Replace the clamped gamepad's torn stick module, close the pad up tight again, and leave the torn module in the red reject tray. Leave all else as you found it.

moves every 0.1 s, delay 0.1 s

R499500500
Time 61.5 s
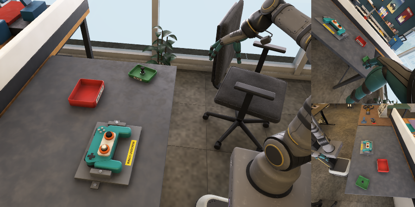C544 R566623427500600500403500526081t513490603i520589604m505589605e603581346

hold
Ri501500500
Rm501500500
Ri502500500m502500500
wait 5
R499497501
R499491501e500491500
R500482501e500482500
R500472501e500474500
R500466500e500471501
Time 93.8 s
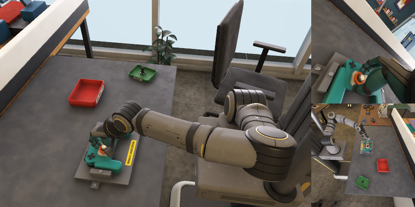C544 R463659355502600498426503567039t513514604i520565605m505564606e555607310

R499500503503585501500e449500518
R499500503503586500500m500501500e438492530
R499499503502586500500e431493540
R499499503502581500500e433494547
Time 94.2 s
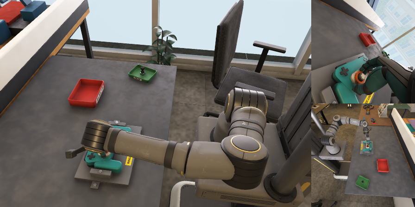C544 R463659355500600499505501600038t513514604i520564605m505564605e539606316

R499499503501573500500e441495550
R500498502500556500500t500505500i500495500m500496500e456494543
R500498501499535500500
Ri500495500m500495500
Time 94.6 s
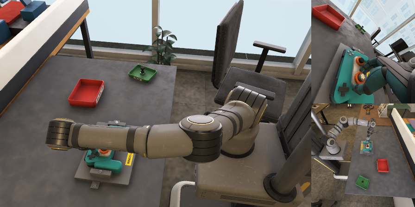C544 R463659356500600501570500571034t513516604i520562605m505563605e524605329

Rt500504500i500495500m500495500
Rt500504500i499500500m500501500
Rt500504500m500501500
Rt500503499i499496499m500496499
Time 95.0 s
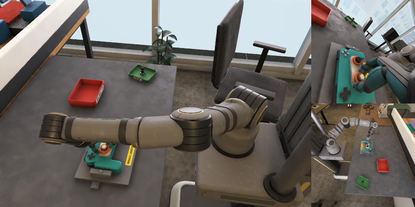C544 R463659356500600500577500564029t513520605i520561606m506562605e522605331

Rt501510497i499491498m499491497
Rt501517495i499487497m499488496
Rt501518494
Rt501518495
hold
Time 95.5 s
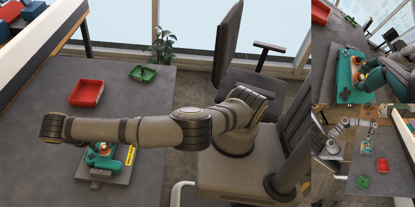C544 R463659356500600500577500564025t513521604i520558605m505560605e522605331

hold
R499499501500484500500
R499499501500467500500
R499499500500446500500e540477475
R499499500500431500500
R500498500500421500500
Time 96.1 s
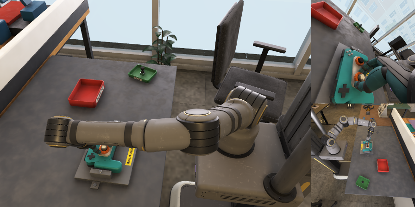C544 R463659356499600500552501586025t513521604i520558605m505560605e531600325

R500498500501416500500
R500499500501414500500e559446510
R501499500501414500500
R501499500501414500500
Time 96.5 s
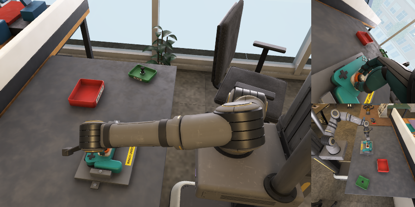C544 R463659356500600499468501595025t512520604i520557605m505559605e549585325

R501500500501417500500
R501500500501431501500t502520494i499492498m500492498
R501500500500447502500
R501499500500460502500
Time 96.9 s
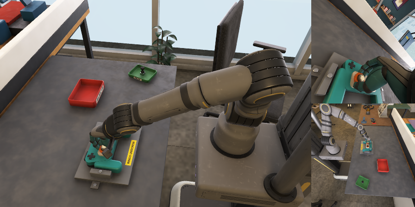C544 R463659355502600500409501541025t514520605i520556605m505558605e554569345

R500500501499466501500
R500499501499469500500e494490546
R500499502499471500500t500519494
R500499502500473500500
